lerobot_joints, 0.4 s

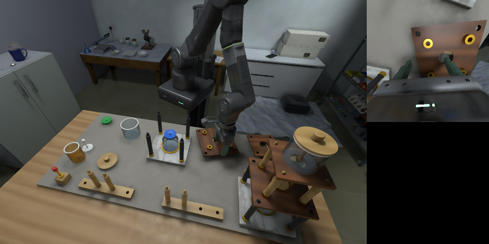R joints -63 49 94 0 36 111, 331 389 70, 0 0 -100, -73 -68 0, 85. Torso joints 473. Base. Camera 837 521 655, -62 -41 -67, -57 82 2
{"j1.pos": -63.1, "j2.pos": 49.2, "j3.pos": 94.1, "j4.pos": -0.4, "j5.pos": 36.5, "j6.pos": 110.5, "grip.pos": 78, "t1.pos": 472.8, "forward.pos": 0.0, "left.pos": 0.0, "turn_left.pos": 0.0}

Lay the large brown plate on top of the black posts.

{"j1.pos": -63.2, "j2.pos": 51.7, "j3.pos": 94.2, "j4.pos": -0.4, "j5.pos": 33.8, "j6.pos": 110.7, "grip.pos": 78, "t1.pos": 472.9, "forward.pos": -0.1, "left.pos": 0.1, "turn_left.pos": 0.0}
